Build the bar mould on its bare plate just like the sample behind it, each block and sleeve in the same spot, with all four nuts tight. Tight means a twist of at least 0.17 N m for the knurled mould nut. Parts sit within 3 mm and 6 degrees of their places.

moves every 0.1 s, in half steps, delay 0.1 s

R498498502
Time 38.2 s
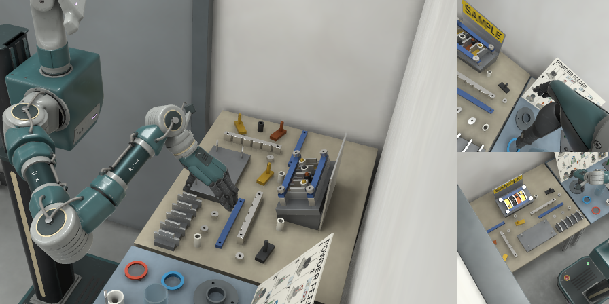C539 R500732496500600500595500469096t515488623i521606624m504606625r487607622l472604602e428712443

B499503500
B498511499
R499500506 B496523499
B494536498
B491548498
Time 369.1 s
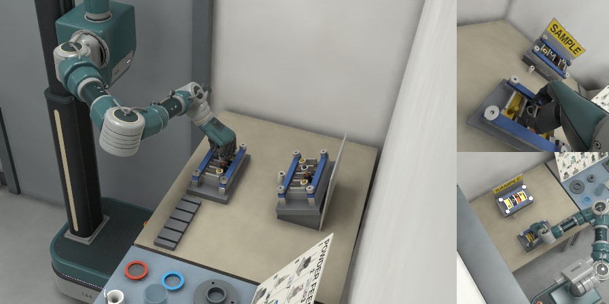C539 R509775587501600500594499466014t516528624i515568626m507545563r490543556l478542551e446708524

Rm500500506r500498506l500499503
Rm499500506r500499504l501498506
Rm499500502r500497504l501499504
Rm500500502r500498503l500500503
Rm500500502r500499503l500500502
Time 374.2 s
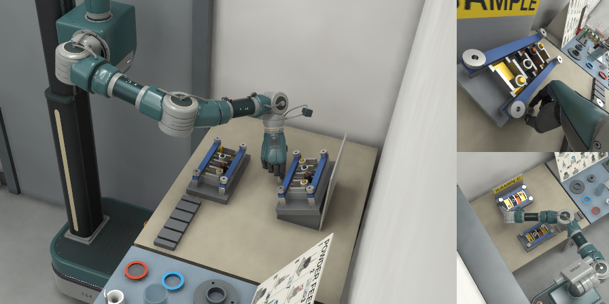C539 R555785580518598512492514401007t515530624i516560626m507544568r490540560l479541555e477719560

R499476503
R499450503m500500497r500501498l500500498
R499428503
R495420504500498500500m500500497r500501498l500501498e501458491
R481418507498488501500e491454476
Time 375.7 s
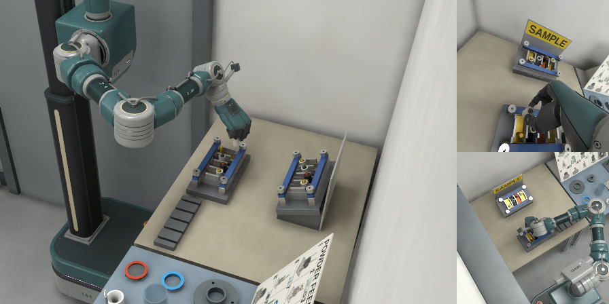C539 R515760594499598521586512450007t515530624i516560626m507545563r490543556l478542551e449705527

R450524520501458502500
R474518511501478502500t502510497
hold
hold
hold
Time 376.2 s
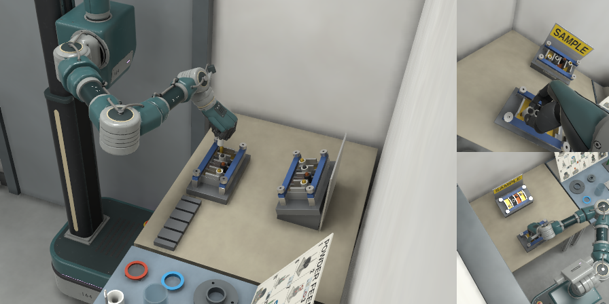C539 R508763597494598521594513467007t516530624i516560626m507545563r490543556l478542551e445707524

hold
R499502503498500494500
R499506503495500491500
R498510505495500491500
R499512504495500493500
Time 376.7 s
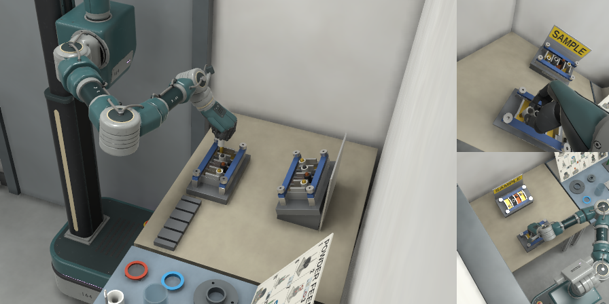C539 R508764597499598518594507467007t516530624i516560626m507545563r490543556l478542551e445708524

R499514503
R499514503
R499510503499500498500
R499504503
hold
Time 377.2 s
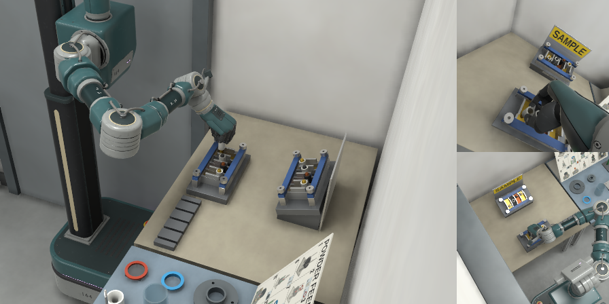C539 R508767597500598517594505467007t516530624i516560626m507545563r490543556l478542551e445709524

hold
hold
R499512503
R498524501
R498532501501500497500
R498530501
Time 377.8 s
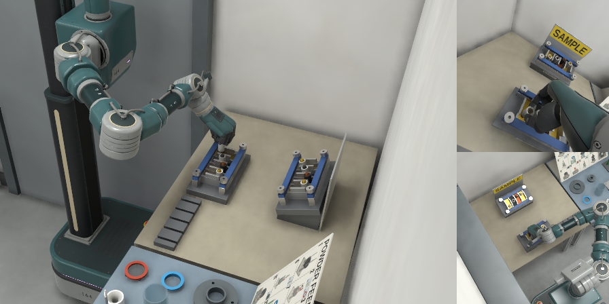C539 R508770596500598517594505467007t516530624i516560626m507545563r490543556l478542551e445712524

R497524503
R499516503
hold
hold
hold
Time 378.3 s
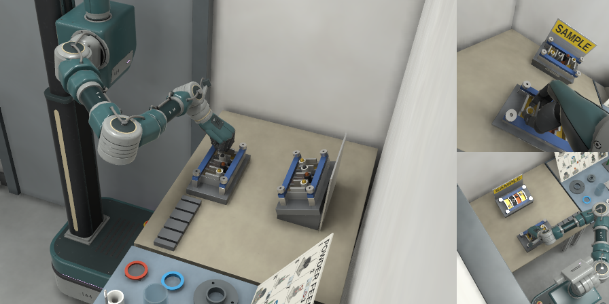C539 R508775596502598518594505467007t516530624i516560626m507545563r490543556l478542551e444714524

Rt501507498i501491497
Rt500503499i500497499
Rt500499500i500501500
Rt500499500i500502500
Rt500498500i500502500
Rt500498500i500502500
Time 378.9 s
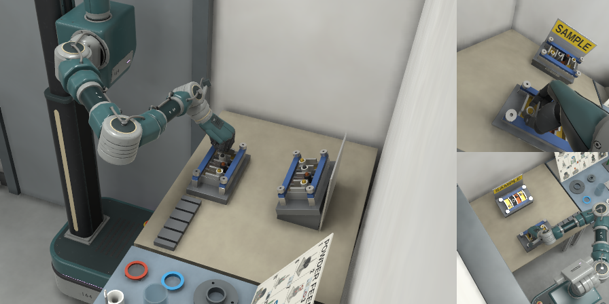C539 R508774596502598518594505467010t516528624i516562626m507545563r490543556l478542551e444714524

Rt500495500i500506500m500500502r500499501l500499501
Rt500495500i500507499m500501504r500497503l500499504
Rt499497500i499505499m500499505r500498506l500499503
Rt499500500m500498508r500499504l501498504
Rm500498507r500500503l501499504
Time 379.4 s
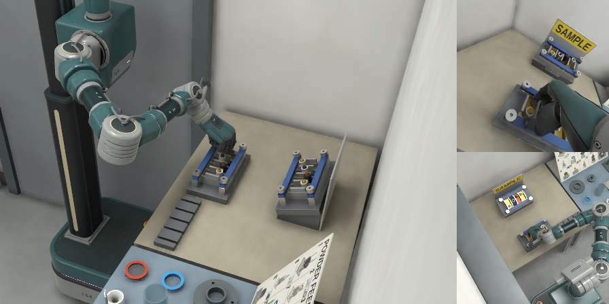C539 R508774596502598518594505467018t515523624i515569625m507545567r490540560l478540554e444714524

Rm500498504r500500502l501499504
Ri500499500m499500502r500500502
Rm499500502r500500502
Rr500500502l500500501
Rr500500502
R499488503r500500502e499488498
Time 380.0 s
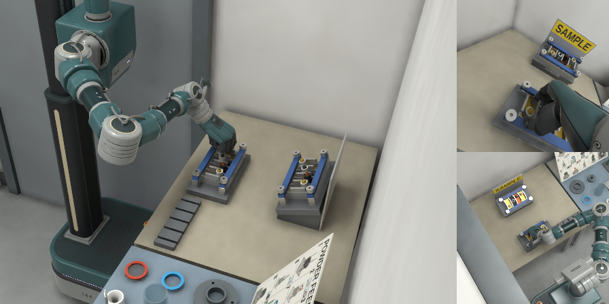C539 R508774596502598518594505467017t515524624i515569625m506543574r490540565l478539559e444714524

R499466503e499478498
R497442499499500498500e494466494
R493426492497498499500e486458490
R484424474496494499500e464456477
R476432449494488500500
